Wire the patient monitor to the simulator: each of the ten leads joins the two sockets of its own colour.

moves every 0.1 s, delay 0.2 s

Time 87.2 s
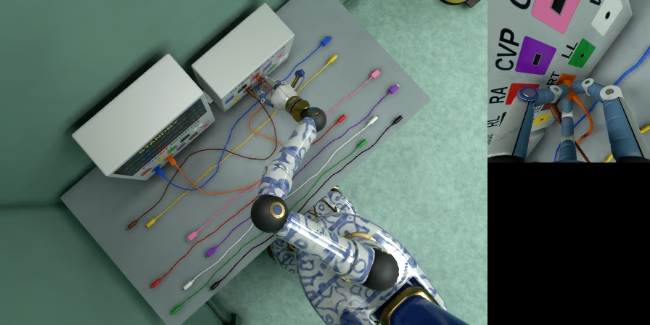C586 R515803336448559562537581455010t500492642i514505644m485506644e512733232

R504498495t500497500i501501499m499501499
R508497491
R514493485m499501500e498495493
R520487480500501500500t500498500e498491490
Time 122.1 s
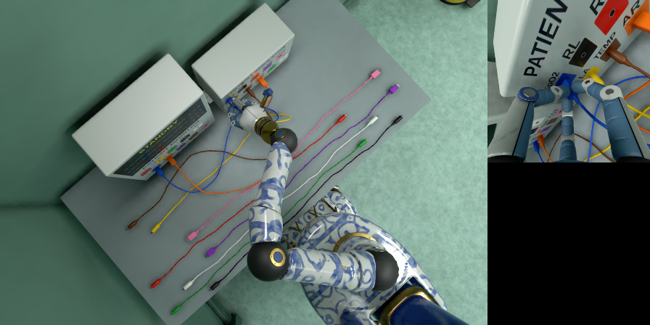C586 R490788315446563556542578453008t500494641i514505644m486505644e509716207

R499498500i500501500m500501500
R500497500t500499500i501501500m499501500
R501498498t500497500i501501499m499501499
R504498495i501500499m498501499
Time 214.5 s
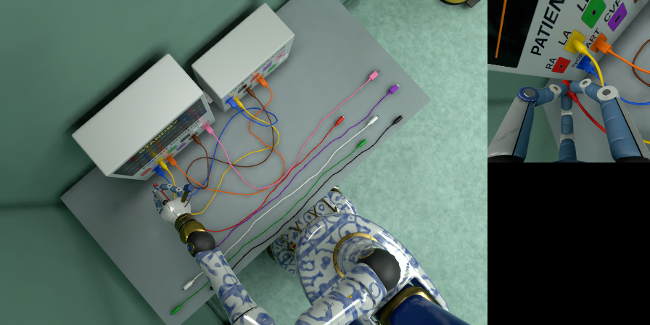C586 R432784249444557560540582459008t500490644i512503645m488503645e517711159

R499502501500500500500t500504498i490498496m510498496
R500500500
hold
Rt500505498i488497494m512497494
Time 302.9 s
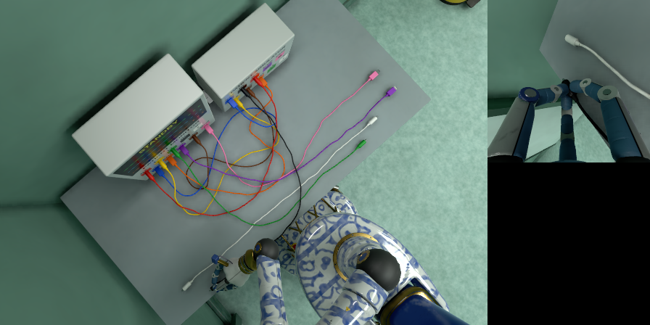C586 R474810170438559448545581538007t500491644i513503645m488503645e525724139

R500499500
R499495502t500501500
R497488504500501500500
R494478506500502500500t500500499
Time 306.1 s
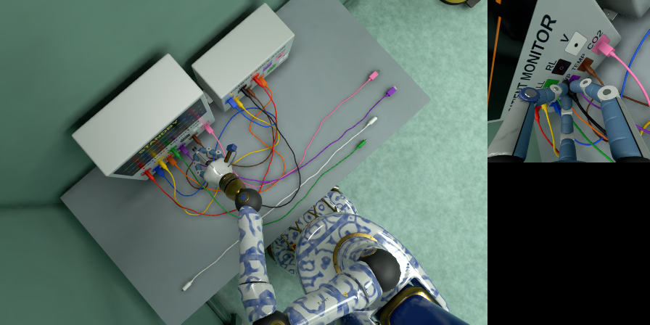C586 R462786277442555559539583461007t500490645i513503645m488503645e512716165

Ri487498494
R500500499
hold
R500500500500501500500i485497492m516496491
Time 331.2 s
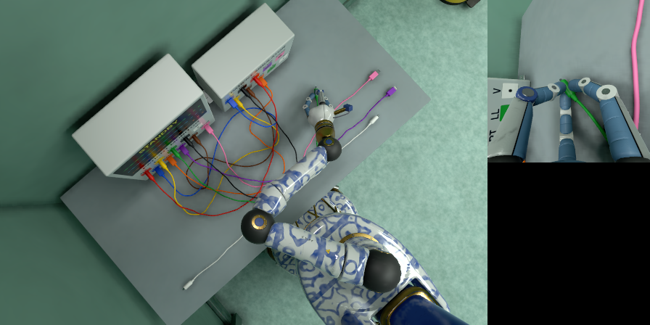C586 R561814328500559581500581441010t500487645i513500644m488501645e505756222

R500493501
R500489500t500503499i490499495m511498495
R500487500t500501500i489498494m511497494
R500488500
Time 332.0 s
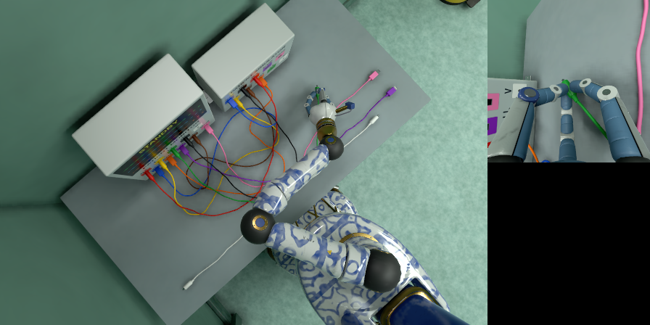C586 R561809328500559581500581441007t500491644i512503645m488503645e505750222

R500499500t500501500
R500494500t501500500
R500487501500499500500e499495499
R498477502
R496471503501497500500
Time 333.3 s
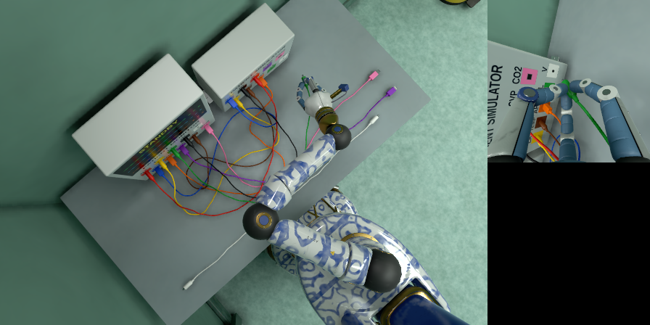C586 R547793333474557578518582446008t500490644i512503645m488503645e507742227

R484502502502481501500e511507521
R483505504502482502500e512507521
R483515509501486501500e510511517
R483520513500492501500e509506514
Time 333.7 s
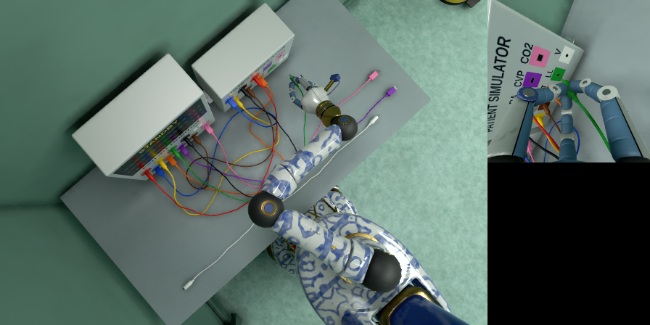C586 R539794334453555569532583454008t500489644i512503645m488503645e511745235

R486518512500496501500m513498494e506496509
R491513509e503497507
R496507505e502500503
hold
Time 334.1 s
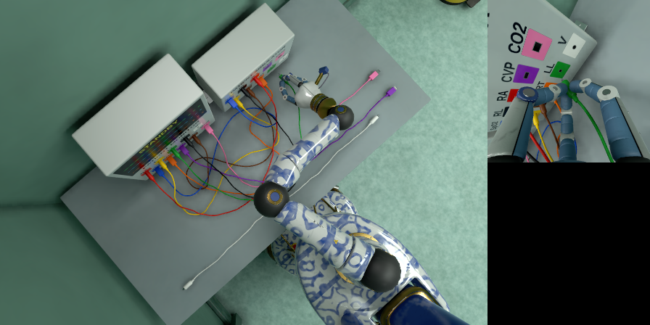C586 R532801338443554562536584460008t500489644i512503645m488503645e514747241

hold
hold
hold
R499500501499501499500t500501500i486497493m515497492
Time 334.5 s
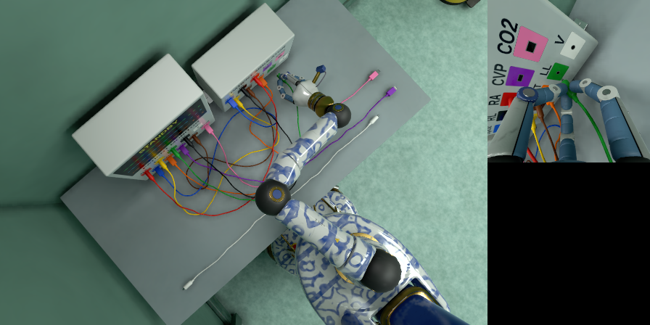C586 R531803340443554562536584460008t500489644i512503645m488503645e515747242

R497500502499502498500t500502500i484496492m517496491
R495500503499502498500i484496491m517496490
R495500503499502499500
R496500504t500502499
R496500504
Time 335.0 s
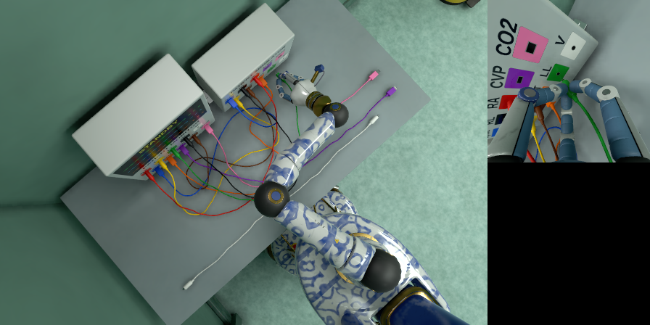C586 R530803340445556562537583458007t500490644i512503645m488503645e514746240

R496500504
R496500504
R496500504
R497499504
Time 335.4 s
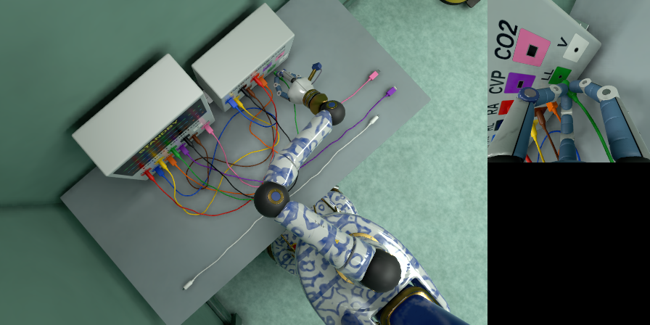C586 R528803342446556563537583457007t500490644i512502645m488502645e514746240

R498498504
R498498503
R496499503
R496500504e500502500
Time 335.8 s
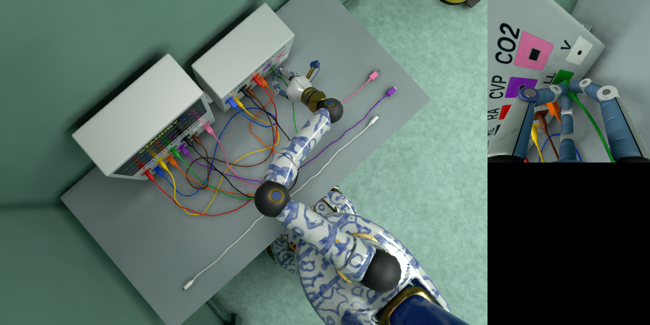C586 R527803344446556563537583457007t500490644i512502644m488503645e514745241

Re500503500
Rt500501500
hold
hold
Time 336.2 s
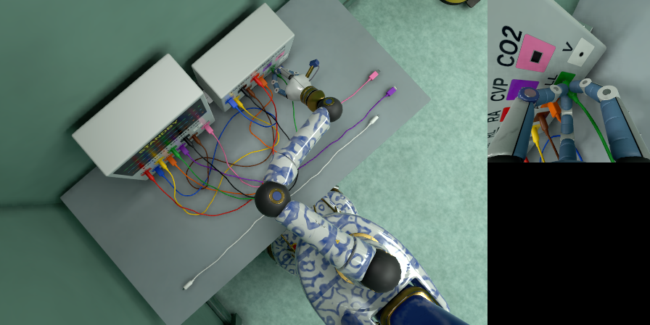C586 R526802344446557563537582457006t500491644i512503644m489503645e515746241

R498500502498500502500
R498500503495500505500
R499500503493500508500i483497491
R499500503493500509500
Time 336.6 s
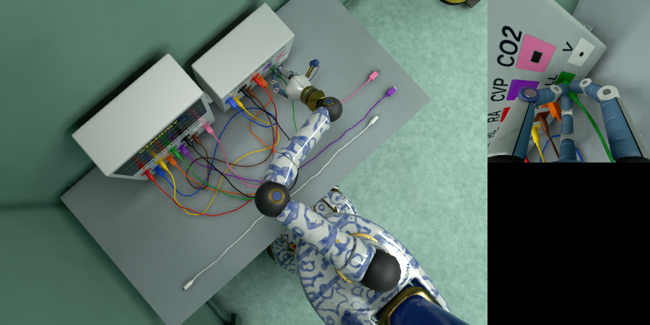C586 R526802344446557562536582456006t500491644i512503644m489503645e515745241

hold
R497500501501499499500
R496501501506499494500
R496501501508500491500
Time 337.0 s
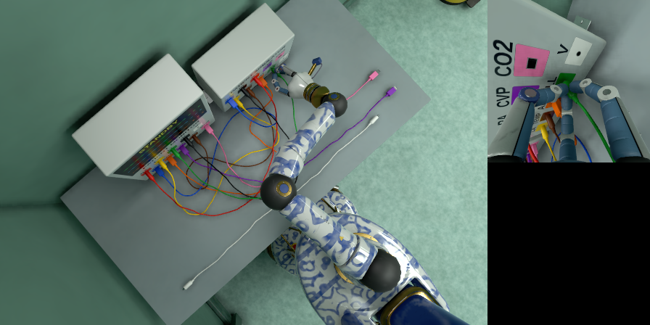C586 R526802345440556558528582449006t500491644i512503644m488503645e518742246

R496501501508500491500
R496500501508500491500
R496501501508500491500m517496491
R496501501508500491500
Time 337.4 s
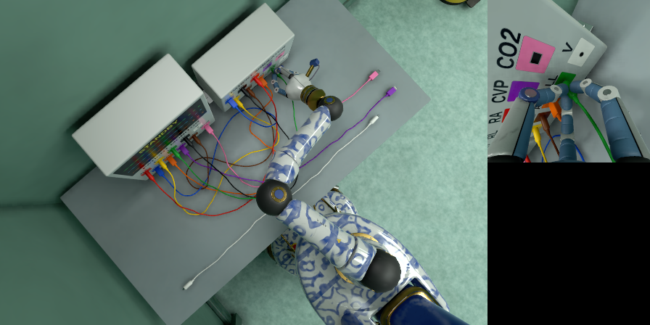C586 R526802345446557562537582457006t500491644i512504644m488503645e515744241

hold
R498500502499500502500
R499500503495500507500
R499500504493500509500
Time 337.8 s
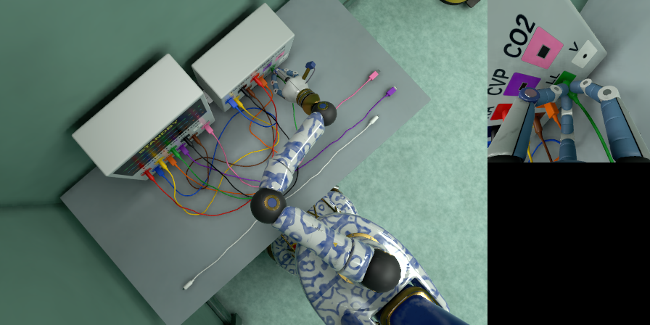C586 R526802344452556568546581465006t500491644i512504644m488503645e512746236

R499500503494500507500
hold
hold
Ri482495490m518495490
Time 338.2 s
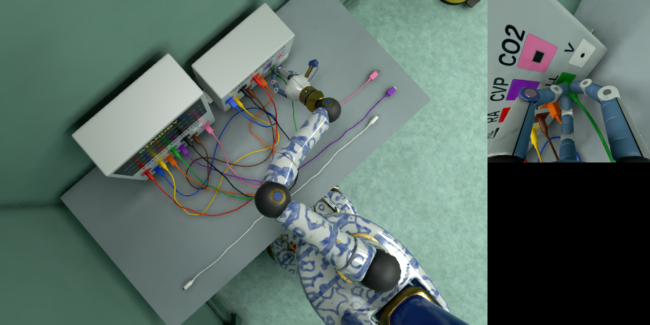C586 R526802345447557563538582458006t500491644i512504644m488503645e515743241

R498501501i486496493m514496493
Ri495499498m505499498
Rt500499500i500501500m499500500
Rt500498500i501501500m499501500
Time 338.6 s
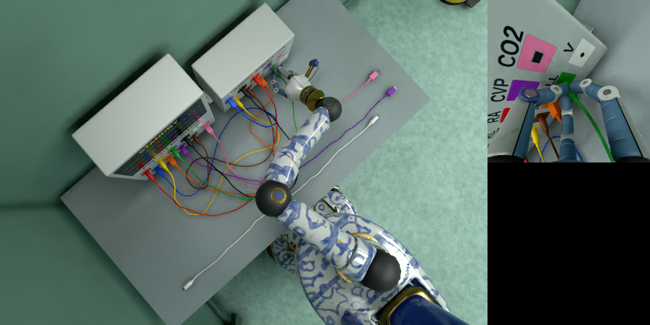C586 R526802345447557563537582457006t500491644i512503644m488503645e515742241

Rt500497500i501501500m499501500
Ri501501500m499501500
R501500500500500501500
R503501497504500505500
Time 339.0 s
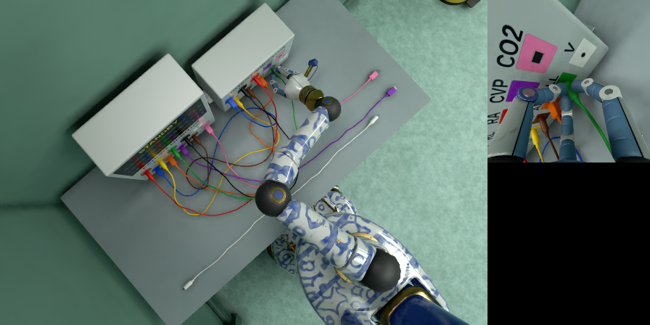C586 R525803345447557563537582457011t500489644i514505645m486504645e515743241

R506502493509500509500m501500499
R508504492511500510500i499499499e505499507
R508507492511500510500t500497503i499503502m501503502e510494513
R508509495510500509500t500500503i498502502m502502502e517484520
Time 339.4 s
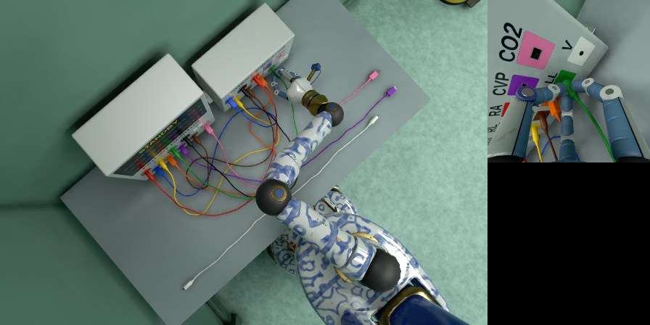C586 R527803343442547567530588464012t500488644i514505645m486505645e515744242

R505508496508500507500t500501502i498501502m502501502e522478523
R502504498504500504500t500499500i496498500m504498500e518480517
R501502499501500501500i495498500m505498500e511487509
R500500500i495498500m505498500e507491505
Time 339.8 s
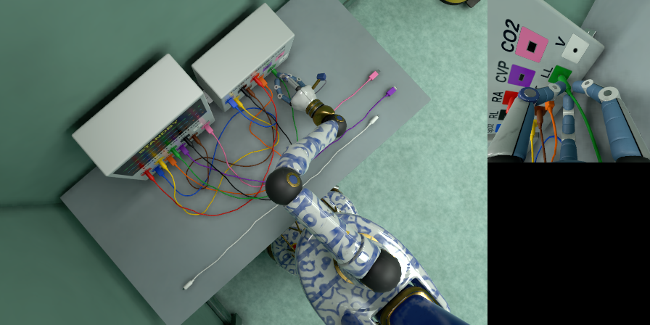C586 R529806341438531572520595476012t500487647i513507647m488507647e521738249

R500498501i496498500m501500500e506491504
R499496502i495497500e507489504
R498495503500500500500t500503499i496497498m506497497e506489503
R497496503t500509496i489493492m513492492e506491503
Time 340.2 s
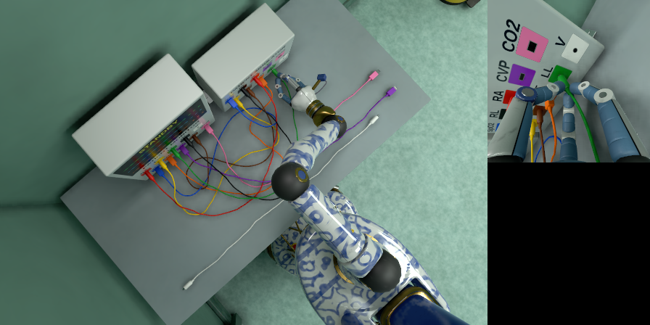C586 R529806341438531572520595476008t500485646i508505647m490506647e525733252

R497498503t500514493i483490487m520488487e505494503
R496500504t500517490i479488483m523486483e505495503
R495500504t500518489i478487482m525485481e506492503
R494500505t500519489i476486481m526485480e507493504
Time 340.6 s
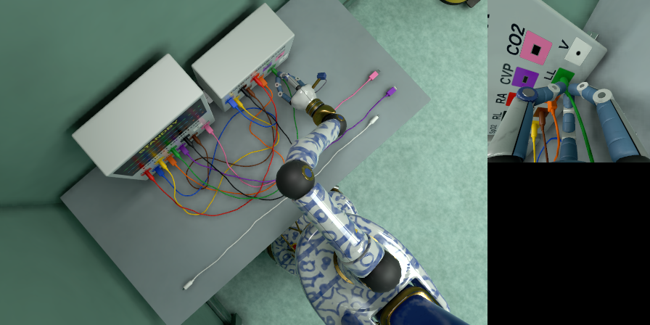C586 R529805342438531572519595476004t500487645i506504646m492505646e527729253

R492500506t500518490e505495503
R491501507e503498502
R490501508i477486481
hold
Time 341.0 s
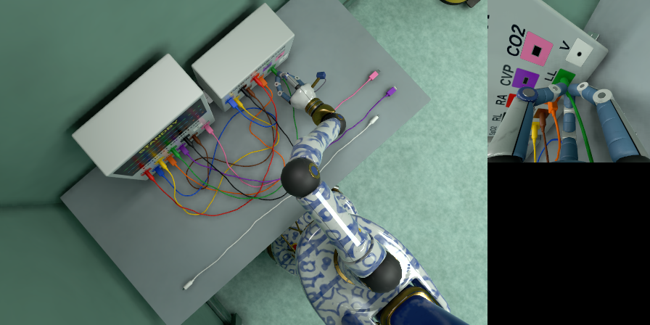C586 R528804342438531572519595476002t500489644i506504645m493505646e530726254

hold
hold
R496500504t500513493i479487484m522485483
R498500502t500506497i490493492m512491491
R498499501t500492502i507503499m494501499
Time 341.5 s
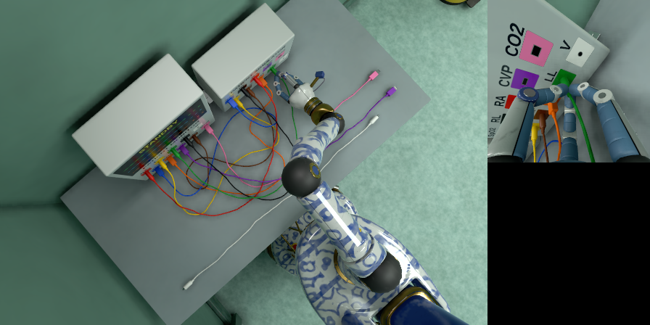C586 R527805343438531572520595476002t500491643i506505645m493507646e530726255

R498498501t500487503i513507501m488505500
R499497500t500485503i515507501m486505500
R502498498t500490502i511506502m489505501
R505498495t500497501i504502501m496502501
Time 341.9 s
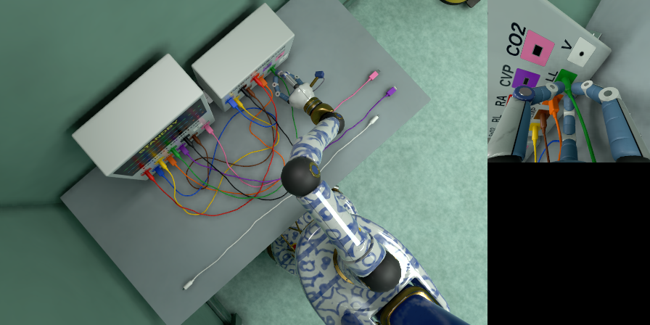C586 R527804343438531572520595476018t500482646i514508645m486509645e530725255

R508497492t500501500
R514495485e499494497
R520491480498501499500e500488495
R522483481494504496500e500474488
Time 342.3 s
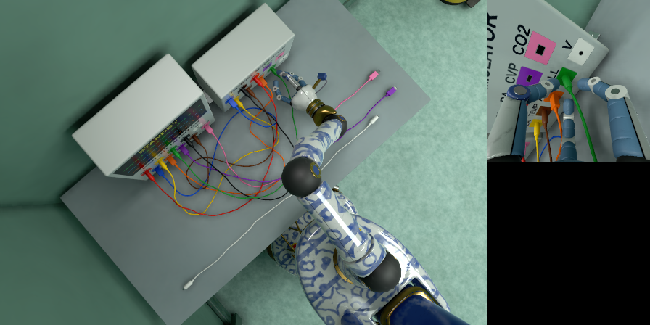C586 R529803341438531572520595476032t500476647i521512647m479512646e531724254

R522475486490506493500e500461479
R520472492487508491500e502456474
R518474496486509490500e503458472
R521479498488512492500
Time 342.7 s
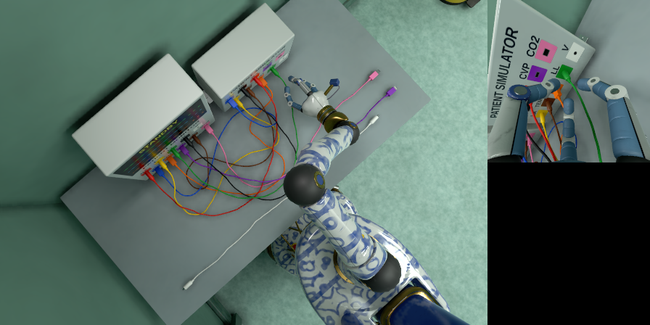C586 R539796333445542572524591466031t500477647i520512647m480512647e531714249

R525485498491515494500
R529493498495517496500
R532499497498519498500
R532503497500519500500
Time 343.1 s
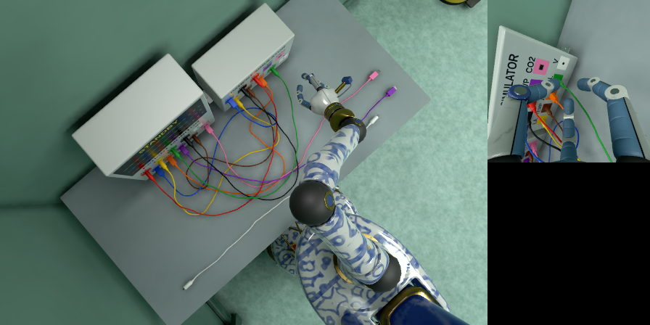C586 R549789332463558573524582448031t500477647i520512647m480512647e532700239

R532503496500520500500e492504494
R532504496500520500500e491506495
R532503497500519500500e492506496
R533504497500519500500e493506498
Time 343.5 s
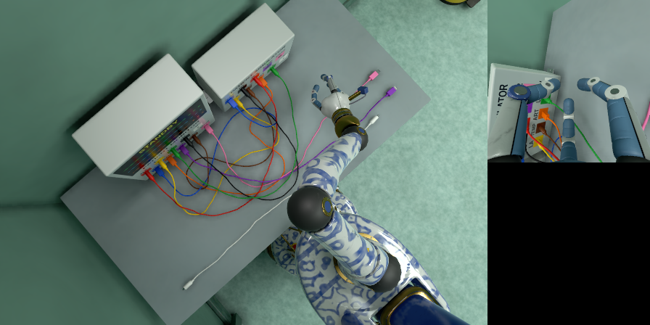C586 R563790330485559580510581442031t500477647i520512647m480512647e531698236

R532504497500519500500e491508498
R531504497500519499500e486515498
R530505497500519499500e481522497
R528505497500520500500e480526497
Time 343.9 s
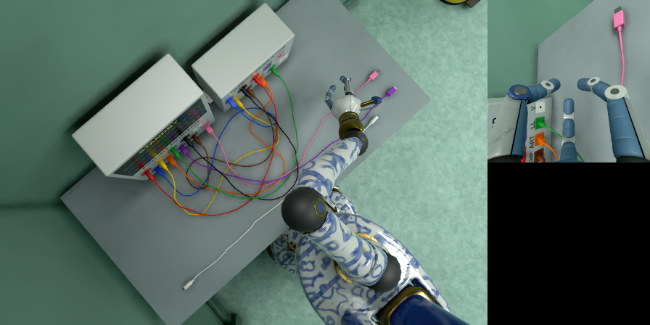C586 R577791329507559581493581442031t500477647i520512647m480512647e528701236

R527505498500520500500e482526498
R527505498500519500500e487524501
R527506498499519500500e491520503
R528506498499519500500e496516506
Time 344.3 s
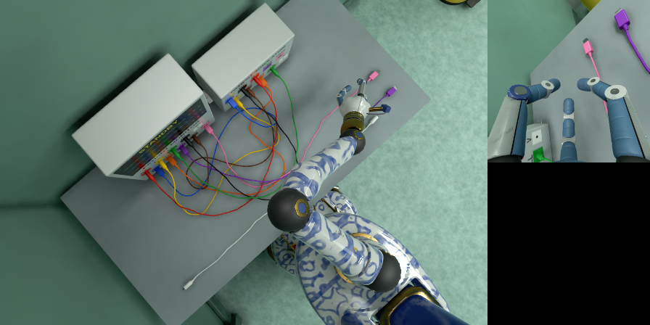C586 R589793327527559577479581445031t500477647i520512647m480512647e521711235

R528506498500519499500e500512509
R529508498500520499500e505509513
R531511498500519500500e509508517
R530517498500515500500e508515519
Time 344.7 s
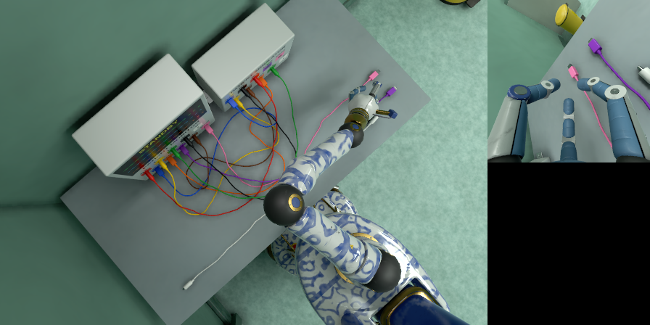C586 R602796326549559565464581454031t500477647i520512647m480512647e519717238

R526521498500510500500e505522518
R519518498500506500500e505521515
R514514498499503500500e502514509
R507507499
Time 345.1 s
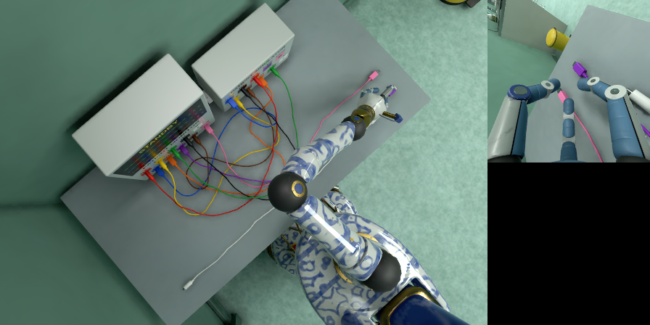C586 R614803325561558554456581462031t500477647i520512647m480512647e522724245

R502502500500501500500
R500500500
hold
hold
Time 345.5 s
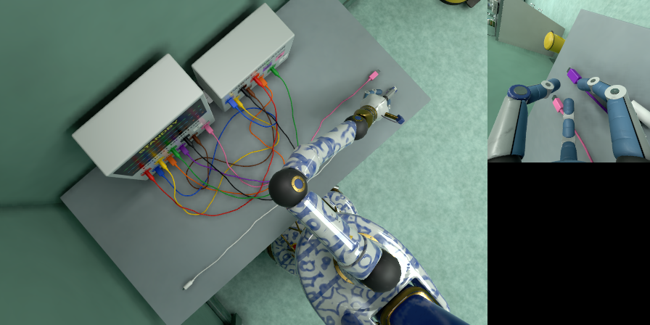C586 R617805325562559552455581463031t500477647i520512647m480512647e523728248

hold
R504502502
R508504504
R511507507
R513508508500501500500
R511510506
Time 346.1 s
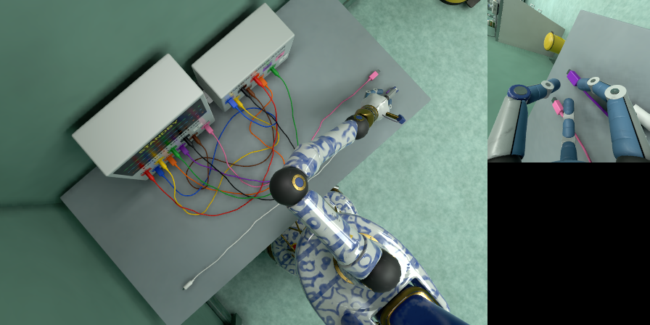C586 R619806325562559552455581463031t500477647i520512647m480512647e524729249

R507510504
R504509502
R502507502t500503500i497498500m502499500
R501506501t500509500i492496500m507496500
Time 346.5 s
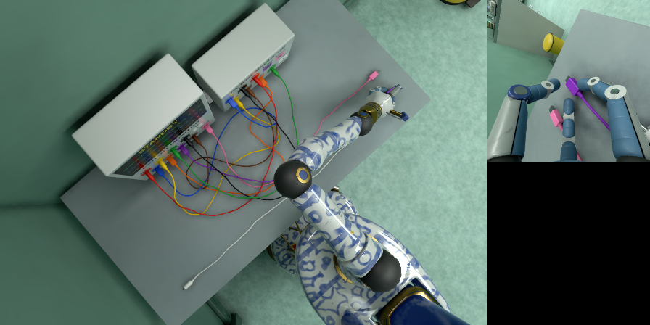C586 R623810328562559552454581463031t500477647i520512647m480512647e527733253

R500505500t500512500i490494500m510494500
R500505500t500503498i496498498m505498498
R500504500t500503497i493498496m507497496
R500504500t500504496i489497494m510497494
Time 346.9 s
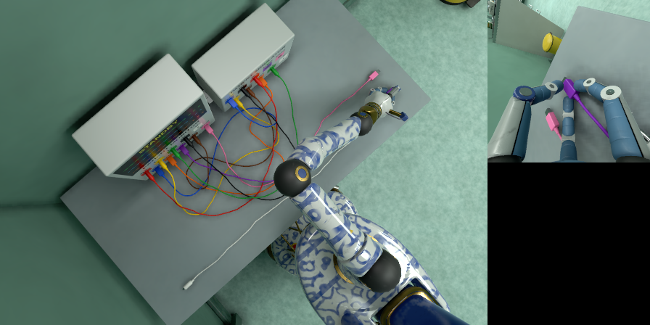C586 R624813328563558552454581463018t500485647i515507647m484508647e527736254

R500503500499500500500
Rt500503499i490499496
hold
hold
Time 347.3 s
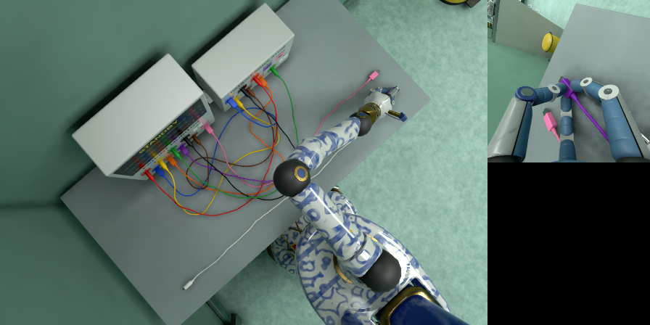C586 R624814328563559552454581463011t500489643i514503645m485504645e527737254

R499495501t500504498i487498494m513498494
R499489502500499500500i486498494m514497494
R497478504i486497493
R495469505500498500500m515496493
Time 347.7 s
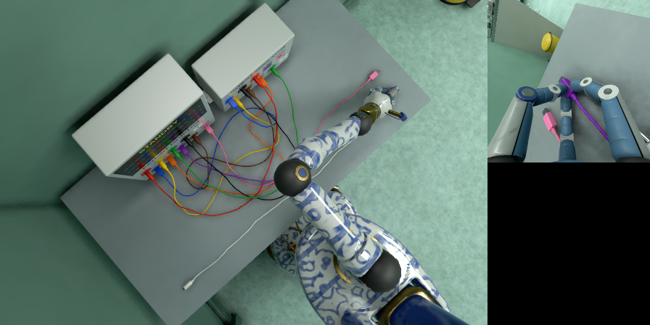C586 R623814328562559551454581463011t500490643i514503645m485504645e527736254

R490459507500496500500
R484455507500493500500
R472462506500488500500i485497493m514497493
R460474505500484500500
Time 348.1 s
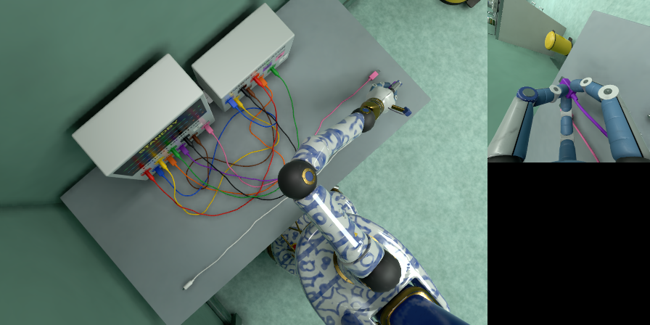C586 R621802331560559553456581461010t500491642i514503645m485504645e529723252

R455482504501482500500m515497493
R454485503501481500500
R454486503500481500500
R454486503500481500500
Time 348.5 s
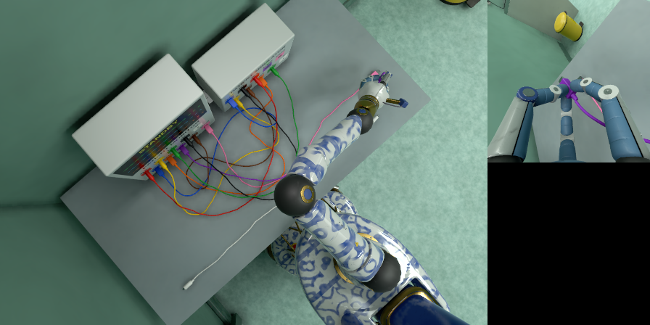C586 R606789333548559565464581453010t500491642i514503645m485504645e524714242

R454486503500481500500
R455487502500482500500t500502499
R457488502500481500500
R460491501500481501500e495498488
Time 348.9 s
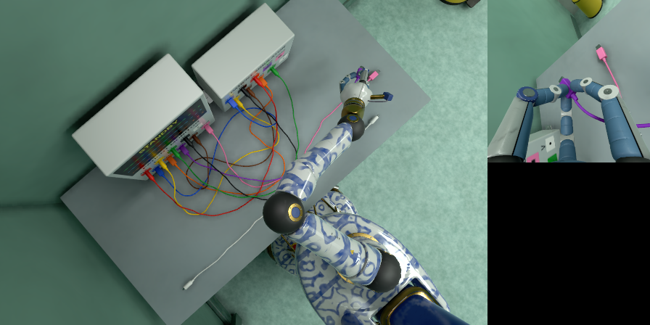C586 R586784335528559575479581445010t500491642i514503645m485504645e518713232

R465494499500481501500e495501492
R469497497500481500500i485498493e497502496
R472498495500481500500e499501499
R472499495500481500500e501500501
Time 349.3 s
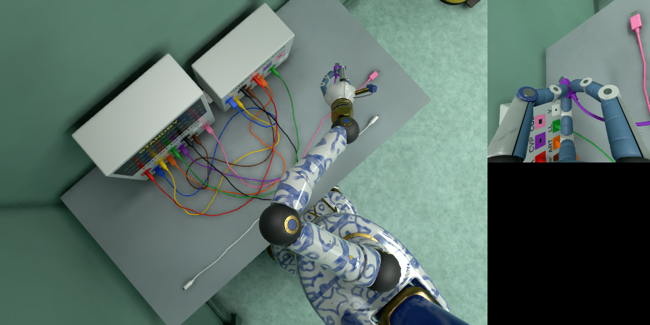C586 R568780335507560580494580441010t500491642i514503645m485504645e516711227

R473500495500481501500e502499503
R473501496500481501500e503499505
R473500496500481500500e503500506
R473500496499481500500
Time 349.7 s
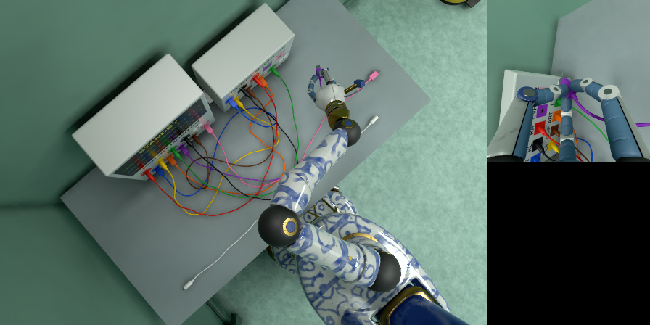C586 R556779333485560579510580441010t500491642i514503645m485504645e516711226

R473500495499481500500m515498493
R473500496500481501500
R471502497500481501500e504503510
R471506500499482500500e502507511
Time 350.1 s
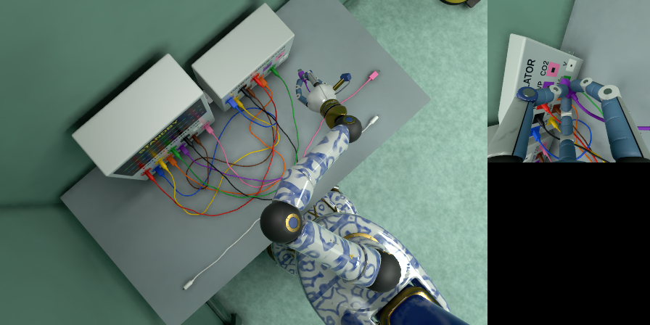C586 R543780332465560572526580446010t500491642i514503645m485504645e517711229

R474513506500487500500t500501500e501512512
R479518511500493501500e500515512
R485519511i484498492e499515510
R491514508500499500500e499511507
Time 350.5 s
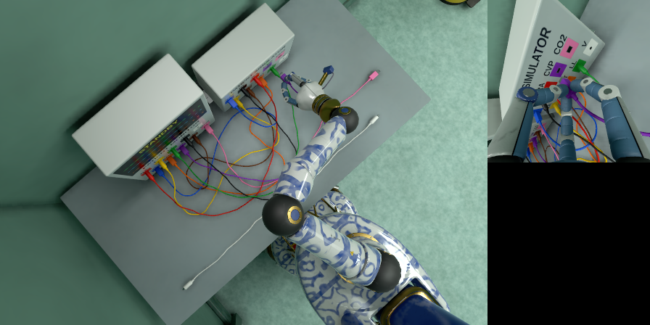C586 R531782332449560561538580453010t500491643i514503645m485504645e518713233

R496507504
hold
hold
Rm516497492
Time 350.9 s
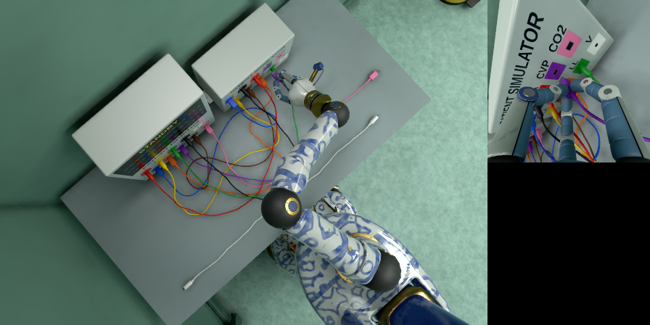C586 R526788335447560559539580454010t500491643i514503645m485504645e518718236

Rt500503498i482497491m518496491
R499500501500501500500t500505497i479496489m520495489
R498499501500502501500t500506497i479495488m521494488
R496499502500502501500
R496499503499502500500t500504498
